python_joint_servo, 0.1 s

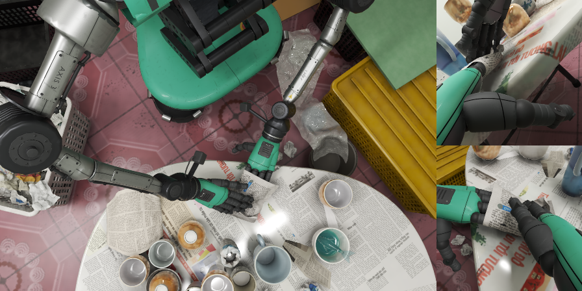R joints 89 70 -117 97 164 -8 -59, 466 -246 412, -22 45 -87, 96 28 -9, 30, tips 55 104 75, 27 144 96, 5 154 101, -17 146 96, -40 123 85. L joints 59 8 -89 62 -69 -8 110, 498 -170 352, 24 -37 -90, -45 78 -43, 96, tips 83 -8 103, 26 -141 100, 4 -151 104, -17 -141 101, -37 -117 92. Torso joints 37. Camera 495 -291 1375, -12 9 -99, 58 81 0
right.servo_j([1.555, 1.220, -2.047, 1.694, 2.871, -0.138, -1.032])
right.gripper.move(0.030)
right.move_thumb(0.055, 0.104, 0.075)
right.move_index(0.027, 0.144, 0.096)
right.move_middle(0.005, 0.154, 0.101)
right.move_ring(-0.017, 0.146, 0.096)
right.move_little(-0.040, 0.123, 0.085)
left.servo_j([1.033, 0.147, -1.552, 1.073, -1.198, -0.138, 1.921])
left.gripper.move(0.096)
left.move_thumb(0.083, -0.008, 0.103)
left.move_index(0.026, -0.141, 0.100)
left.move_middle(0.004, -0.151, 0.104)
left.move_ring(-0.017, -0.141, 0.101)
left.move_little(-0.037, -0.117, 0.092)
torso.move(0.037)

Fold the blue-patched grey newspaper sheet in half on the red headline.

right.servo_j([1.530, 1.216, -2.019, 1.679, 2.776, -0.156, -0.932])
right.gripper.move(0.029)
right.move_thumb(0.056, 0.104, 0.075)
right.move_index(0.026, 0.143, 0.097)
right.move_middle(-0.002, 0.152, 0.103)
right.move_ring(-0.018, 0.144, 0.098)
right.move_little(-0.040, 0.123, 0.086)
left.servo_j([1.055, 0.183, -1.585, 1.127, -1.154, -0.169, 1.883])
left.move_index(0.026, -0.141, 0.099)
left.move_ring(-0.018, -0.143, 0.100)
